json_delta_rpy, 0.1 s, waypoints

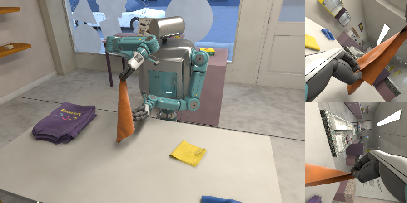R 585 -56 1216, 25 -65 -72, 97 17 18, 0, tips 13 46 122, 22 53 125, 4 53 124. L 521 -61 960, 79 -61 0, -61 -79 0, 8, tips 16 -38 121, 21 -59 123, 4 -64 124. Base. Camera 1458 420 1618, -82 -31 -48, -33 94 -4

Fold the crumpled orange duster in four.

{"right": {"position": {"x": -0.2, "y": 0.3, "z": 0.2}, "rotation": {"roll": 0.3, "pitch": 0.1, "yaw": 0.0}, "thumb": {"thumb_x": 5.6, "thumb_y": 25.8, "thumb_z": -14.1}, "index": {"index_x": -2.3, "index_y": -20.3, "index_z": -10.4}, "middle": {"middle_x": 0.6, "middle_y": -10.0, "middle_z": -4.5}}, "left": {"position": {"x": -0.8, "y": -0.1, "z": 0.2}, "rotation": {"roll": 0.0, "pitch": 0.0, "yaw": -0.2}, "grip": 0.13, "thumb": {"thumb_x": -0.4, "thumb_y": 0.7, "thumb_z": 1.3}, "index": {"index_x": 0.3, "index_y": 0.0, "index_z": 0.7}, "middle": {"middle_x": 0.0, "middle_y": 1.2, "middle_z": 0.6}}, "base": {"forward": 0.1, "left": 0.2, "turn_left": 0.0}}
